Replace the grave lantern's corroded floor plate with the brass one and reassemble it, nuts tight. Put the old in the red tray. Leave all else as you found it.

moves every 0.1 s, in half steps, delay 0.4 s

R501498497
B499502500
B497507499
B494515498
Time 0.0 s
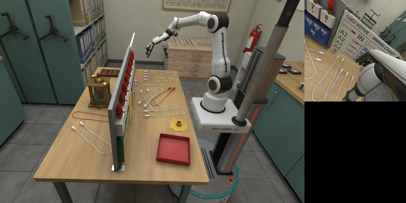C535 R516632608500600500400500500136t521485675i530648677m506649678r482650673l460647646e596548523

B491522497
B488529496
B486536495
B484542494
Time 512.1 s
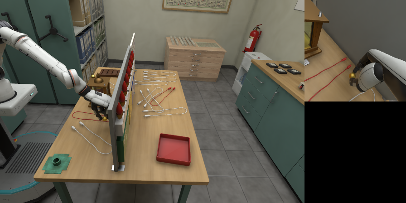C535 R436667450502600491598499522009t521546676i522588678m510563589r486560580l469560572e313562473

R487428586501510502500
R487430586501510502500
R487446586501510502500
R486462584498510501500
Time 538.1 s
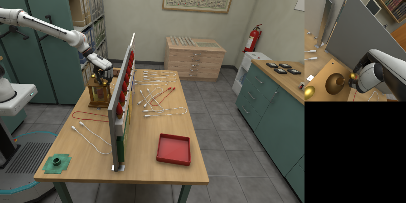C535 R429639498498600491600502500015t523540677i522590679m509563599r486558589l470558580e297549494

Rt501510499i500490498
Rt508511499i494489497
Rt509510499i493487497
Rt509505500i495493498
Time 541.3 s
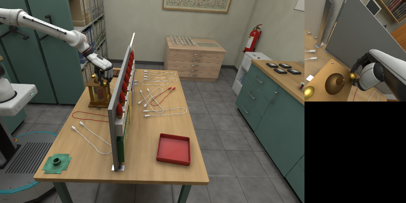C535 R429639498499600491600501500006t511547676i531585679m509563599r486558589l470558580e297549494

Rt504495500i499504500
Rt502495500
Rt495497500i504502499
Rt487501500i512499500
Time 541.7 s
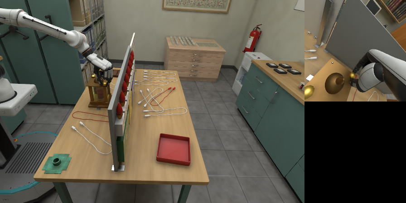C535 R429640498498600491600502500009t520545676i522587679m509563599r486558589l470558580e297549494

Rt482506500i517494500
Rt484509500i515492500
Rt493510500i507491499
Rt502511499i498490498
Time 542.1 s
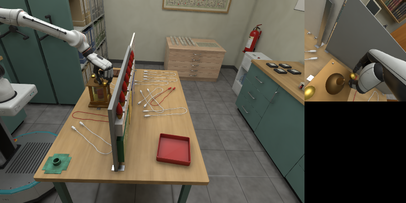C535 R429639498498600491600502500016t520540677i524590678m509563599r486558589l470558580e297549494

Rt508512499i493488497
Rt510507500
Rt509505500i494490497
Rt510505499i495492497
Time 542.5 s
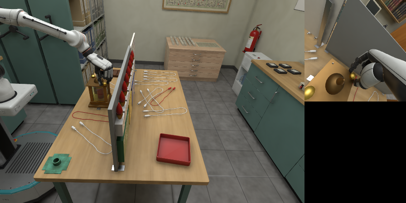C535 R429639498498600491600502500002t503549677i542582678m509563599r486558589l470558580e297549494

Rt511504499i494493497
Rt513504498i493493496
Rt514505498i492493496
Rt514507497i492492496
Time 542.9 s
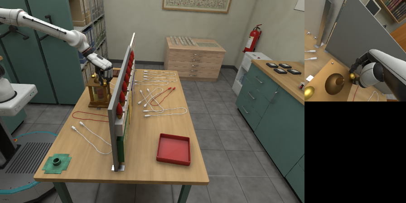C535 R429639498499600491600501500000t506552677i537580679m509563599r486558589l470558580e297549494

Rt513508497i493490496
Rt512510497i496489497
Rt506498500i497500500
Rt504496500i498503500
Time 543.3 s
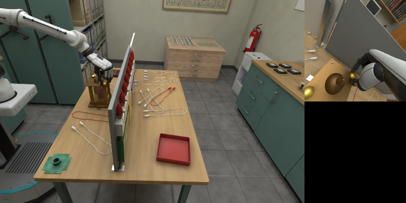C535 R429639498498600491600502500007t513547677i529585678m509563599r486558589l470558580e297549494

Rt503495500i499504500
Rt498496500i502503499
Rt490499500i509500500
Rt483505500i516496500
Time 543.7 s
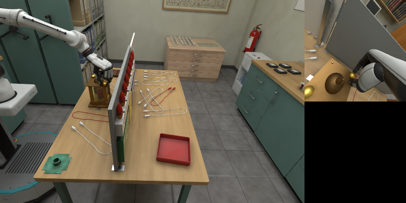C535 R429639498498600491600502500011t521543677i522588679m509563599r486558589l470558580e297549494

Rt482509500i516492500
Rt489510500i510491500
Rt499510500i501490499
Rt507511499i495489497
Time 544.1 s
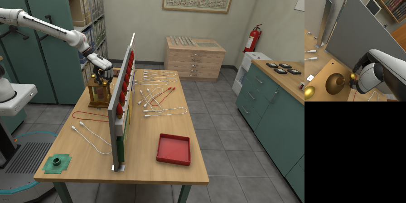C535 R429639498498600491600502500016t516539677i528590678m509563599r486558589l470558580e297549494

Rt509511499i493487496
Rt509506500i494490497
Rt509505499i494491497
Rt511505499i494492497
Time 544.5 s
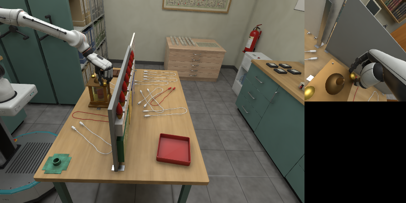C535 R429639498499600491600501500000t504551677i541582679m509563599r486558589l470558580e297549494

Rt512504498i493493496
Rt513505498i492493496
Rt514506497i492492496
Rt514508497i493490496
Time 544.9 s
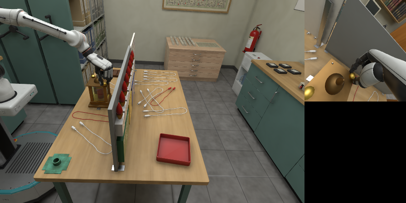C535 R429639498499600491600501500000t507551677i537581679m509563599r486558589l470558580e297549494

Ri495489497
Rt510510498
Rt505508498i500491497
Rt503500500i500498499
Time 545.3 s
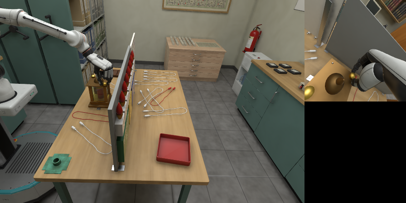C535 R429640498498600491600502500008t514546676i527586679m509563599r486558589l470558580e297549494

Rt503495500i500504500
Rt502495500
hold
Rt499498500
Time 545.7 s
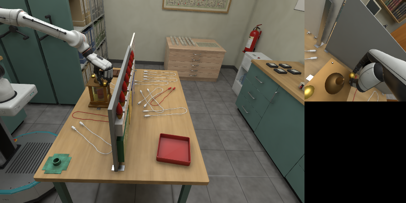C535 R429640498498600491600502500010t521544677i522587679m509563599r486558589l470558580e297549494

Rt498499500
Rt500501500
Rt500501500i500501500m500499502r500500501l500500501
Rt499501500i499502499m499500503r500499504l500499502
Rm499500503
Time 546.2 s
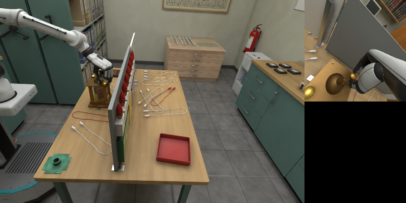C535 R429639498498600491600502500017t522539677i522590679m509564599r486558589l470558580e297549494

Rt499504500i500494500m499499504r500499504l501498504
Rt500505500i500496500
Rt500505500i500495500m500499502
Rt500501500i500497499
Rt501504499i501493499m500500499r500501498l500500499
Rt501508497i502490497m500500495r500500496l500500496
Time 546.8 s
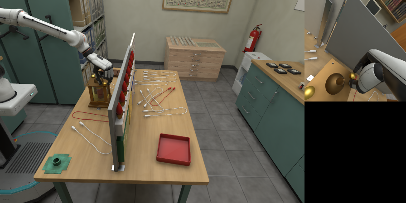C535 R429639498498600491600502500015t521541677i522591678m509563603r486557593l470556582e297549494

Rt501510497i502489497r500500496l501500496
Rm500500495r500500496l501501496
Rt501510498i501489497m500500496r500500496l501501496
Rm500500496r500500496
Rm500500496r500501496l500501497
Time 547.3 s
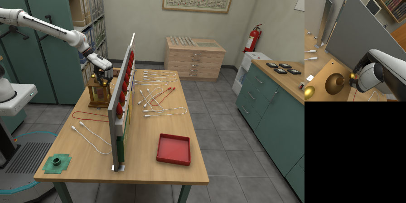C535 R429639498498600491600502500010t521543676i522587678m509562602r486557591l470556582e297549494

Rm500500496r499501496l500501497
Rm500500496r499501496l500501497
Rm500500496r499501496l500501497
Rm500500496
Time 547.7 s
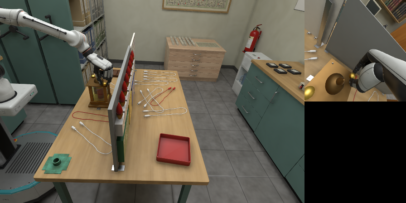C535 R429639498498600491600501500010t521544676i522586678m509562597r487557587l470557578e297549494

hold
Rm500501497r500502498l500501499
hold
hold
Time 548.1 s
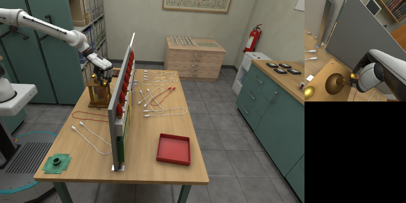C535 R429639498498600491600502500010t521544676i522586678m509563592r486558582l469558574e297549494

Rr500502499
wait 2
Rt501507498i501493498m500500501r500499501l500500501
Rt500497500i500503500m500500503r500498503l500499502
Rt499495500i501505500m500499504r500498504l501499503
Rt493497500i506503500m500499504l501499503
Rt487502500i513498500m500500503r500500503
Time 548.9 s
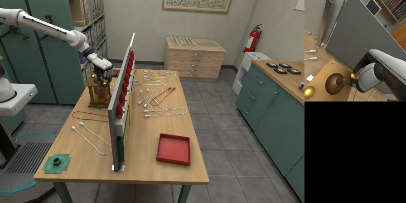C535 R429639498498600491600502500010t521544676i522587678m509564589r486561579l469559572e297549494

Rt483507500i516493500m500500503l500500502
Rt487509500i512491500r500500502
Rt495509500i504491499m500500502r500500502l501500502
Rt504511499i497490498
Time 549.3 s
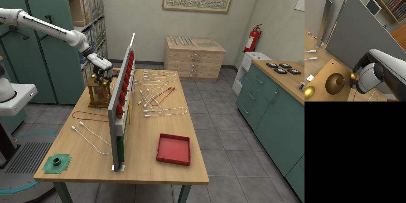C535 R429639498498600491600502500015t517540676i526590678m509563593r486559583l469558576e297549494

Rt509511499i494488497m500500502
Rt510506500i494490498r500499501l500500501
Ri494491497
Rt509505499
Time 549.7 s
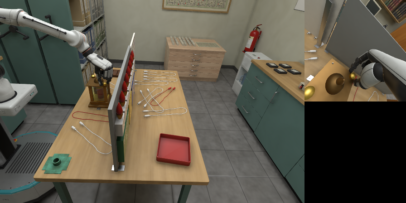C535 R429639498498600491600502500001t502550677i541582679m509563596r486559586l469558578e297549494

Rt511505498i494492496
Rt512505498i493492496
Rt513505498i492492496r500500501
Rt514506498i493491496m500500501
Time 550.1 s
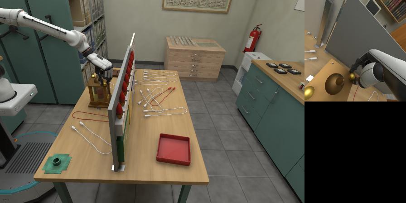C535 R429639498499600491600501500000t506552677i537581679m509563597r486558587l469558579e297549494

Rt513508497i494490496
Rt512510497i496489496
Rt505498500i497500499
Rt502495500i499503500
